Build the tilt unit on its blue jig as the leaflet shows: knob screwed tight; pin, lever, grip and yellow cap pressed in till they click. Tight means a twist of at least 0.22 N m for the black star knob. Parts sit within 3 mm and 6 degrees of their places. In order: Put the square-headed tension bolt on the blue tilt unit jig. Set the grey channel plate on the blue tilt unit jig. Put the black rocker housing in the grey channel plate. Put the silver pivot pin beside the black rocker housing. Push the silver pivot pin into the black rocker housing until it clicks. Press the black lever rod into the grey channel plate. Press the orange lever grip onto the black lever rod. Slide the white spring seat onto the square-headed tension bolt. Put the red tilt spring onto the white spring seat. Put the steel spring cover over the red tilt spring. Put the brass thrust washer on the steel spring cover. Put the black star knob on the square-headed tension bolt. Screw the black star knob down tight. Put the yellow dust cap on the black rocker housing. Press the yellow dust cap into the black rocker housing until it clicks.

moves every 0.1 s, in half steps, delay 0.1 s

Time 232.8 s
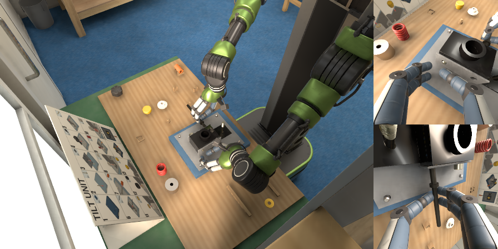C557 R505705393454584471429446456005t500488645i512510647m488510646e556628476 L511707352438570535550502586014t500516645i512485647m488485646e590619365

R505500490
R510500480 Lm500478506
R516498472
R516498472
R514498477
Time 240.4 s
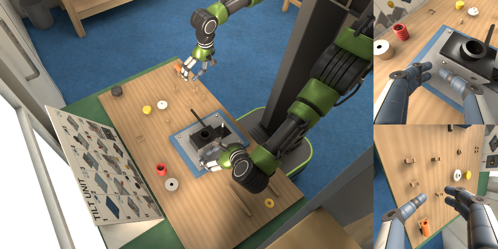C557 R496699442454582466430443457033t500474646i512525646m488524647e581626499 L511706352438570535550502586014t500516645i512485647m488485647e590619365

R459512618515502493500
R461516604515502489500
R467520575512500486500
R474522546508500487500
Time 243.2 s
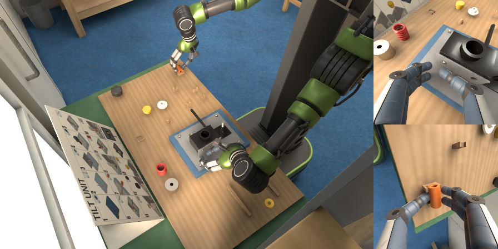C557 R484712467461589475424454453020t500480646i512518646m488517647e573628489 L511706352438570534550502587014t500516645i512485647m488485647e590619365

Ri500495500m500500499
Rt500507498i500497499m500495498
R500498500t500517494i500490496m500488496
R500488500t500525488i500483492m500481492
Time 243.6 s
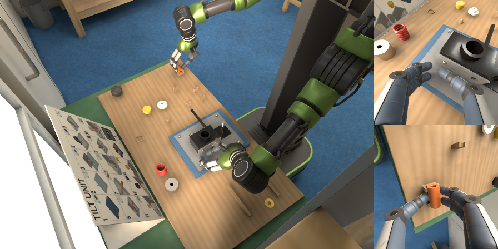C557 R484711467461589475425454453018t500480645i512515647m488516646e573628489 L511706352438570535550502587014t500516645i512485647m488485647e590619365

R500474500t500525487i500481490m500479491
R501456497501500504500t500524488i500480491
R501440496502500508500t500523489i500480491m500478491
R502418493502502512500
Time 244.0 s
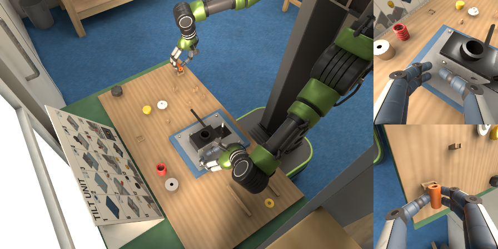C557 R484708467461589475425454453015t500483644i512515646m488515646e574628489 L511706352438570534550502587014t500516645i512485647m488485647e590619365

R503400489500502515500
R503384482497502518500
R505378475495500518500
R504376467493500519500
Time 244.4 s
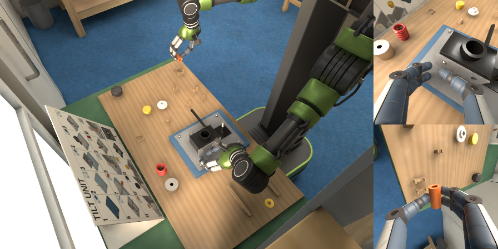C557 R485691465453585476428448454015t500483644i512515646m488515647e581627491 L511706352438570535550502587014t500516645i512485647m488485647e590619365

R505378456491500518500
R507386441488498516500
R508400426485498513500
R510430413482496510500
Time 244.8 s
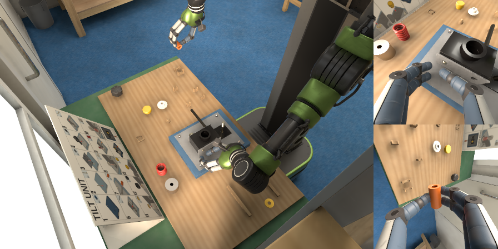C557 R486670459445579472434438456015t500483644i512515646m488515647e585625495 L511706352438570535550502586014t500516645i512485647m488485647e590619365

R512464404482494503500
R511508400485494498500 Lm500486504
R510544398487494493500
R512576404493494490500
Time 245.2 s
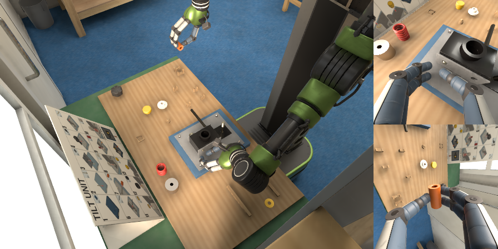C557 R488661443443573464438432461015t500483644i512515646m488515647e581626498 L511706352438570535550502587014t500516645i512485647m488485647e590619365

R510594411496494487500
R511606421500496485500 Lm500486505
R509612428503498484500
R511616434508498485500t500522490i500479490m500478489
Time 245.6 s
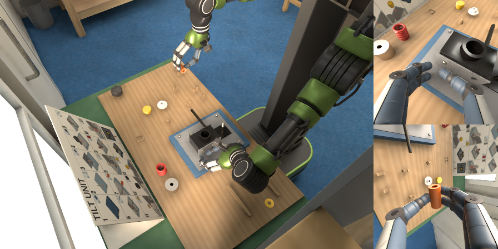C557 R490676427449576460434435461015t500483644i512515646m488515647e573628496 L511707352438570534550502587014t500516645i512485647m488485646e590619365

R512614438512498484500
R513606441518500484500
R513594448520502483500
R510566459519502486500
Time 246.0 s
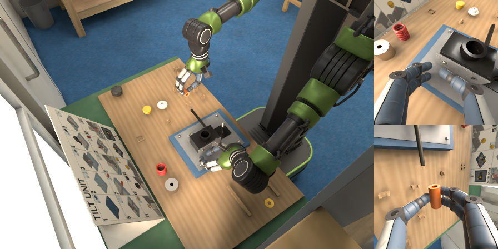C557 R492696416456583465429444457015t500483644i512515646m488515646e564629488 L511707352438570534550502587014t500516645i512485647m488485646e590619365

R508538472516502491500
R506516486511500495500
hold
R501500497
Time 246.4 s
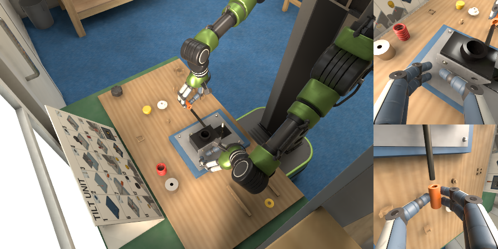C557 R494705410461589475425453453015t500483644i512515646m488515646e556628480 L511707352438570535550502587014t500516645i512485647m488485646e590619365

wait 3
Lm500485505
R501502497502502499500
R504502492
R507504487502504499500
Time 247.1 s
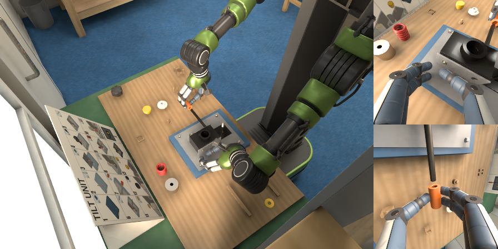C557 R494705410462589475425454452015t500483644i512515646m488515646e556628480 L511707352438570535550502587014t500516645i512485647m488485646e590619365

R508502487502502499500
R507502487
R507500487 Lm500484506
hold
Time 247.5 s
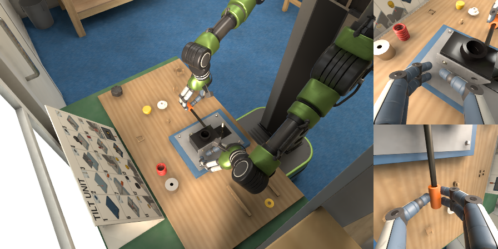C557 R495706408461589477424455453015t500483644i512515646m488515646e555628478 L511707352438570535550502587014t500516645i512485647m488485646e590619365

R503500495
Lm500484505
hold
hold
R504500492
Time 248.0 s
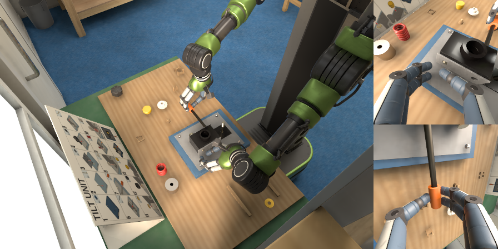C557 R496706407461589477424455453015t500483644i512515646m488515646e555628478 L511706352438570535550502587014t500516645i512485647m488485647e590619365

R508500485
R511500482
R511500482
R510500484
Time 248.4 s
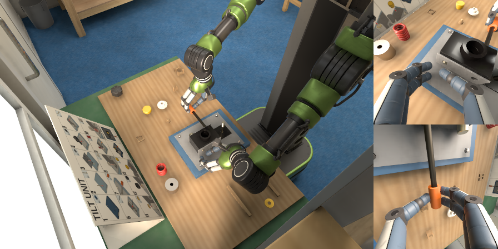C557 R497706405461589477424455453015t500483644i512515646m488515646e555628477 L511706352438570535550502587014t500516645i512485647m488485647e590619365

R508500485t500522491m500478490
R508500485 Lm500483505
R509500482 Lm500483504
hold
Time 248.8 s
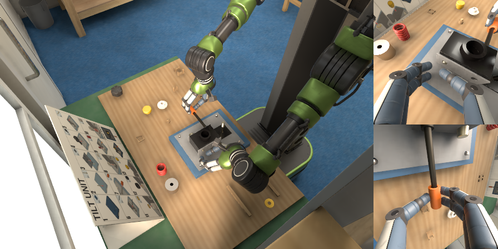C557 R498706404461589478424455453015t500483644i512514646m488515646e554628476 L511706352438571534550502587014t500516645i512485647m488485647e590619365

hold
Rt500524488i500481491m500479491
Lm500485505
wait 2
R505500490
R503500495 Lm500485506
R500500500 Lm500486506
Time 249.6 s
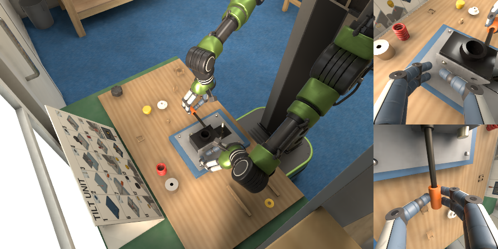C557 R498706404461589478424455453015t500483644i512515646m488515646e554628476 L511707352438571534550502587014t500516645i512485647m488484646e590619365

R497500503
R497500503
hold
hold
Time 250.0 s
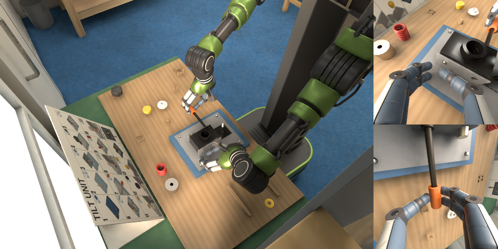C557 R498705404461589477424455453015t500483644i512515646m488515646e555628476 L511706352438570535550502587014t500516645i512485647m488486647e590619365

L509500501m500484505
L511482501
L512462498501498496500
L508440498501496497500m500492501
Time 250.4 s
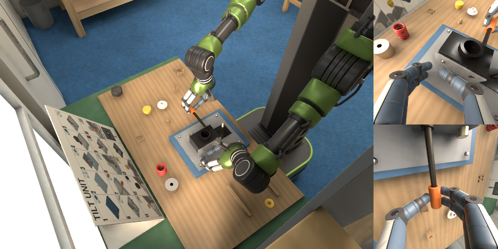C557 R498706404462589477424455453015t500483644i512515646m488515646e555628477 L512705352439571535550501587019t500516645i512485647m488474651e591620366

L501426510500492494500m500509497
L491418526497490490500m500513496
L476420545496486487500m500512496
L466430559497484482500
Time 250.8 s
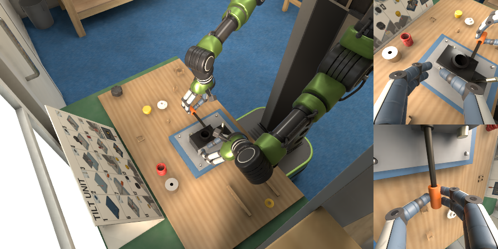C557 R498705404461589477424455453015t500483644i512515646m488515646e555628477 L512693353440574531546499589016t500516645i512485647m488481648e598624373

L458458566498480482500
L456486566498480482500
L464504558500484485500
L474506544499488490500
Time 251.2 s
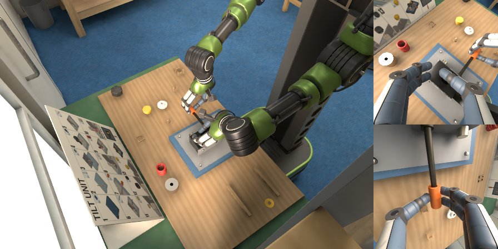C557 R498705404461589477424455453015t500483644i512515646m488515646e555628477 L504686364446581523535496594014t500516645i512485647m488485647e600626379

L487504525
hold
hold
L501500502
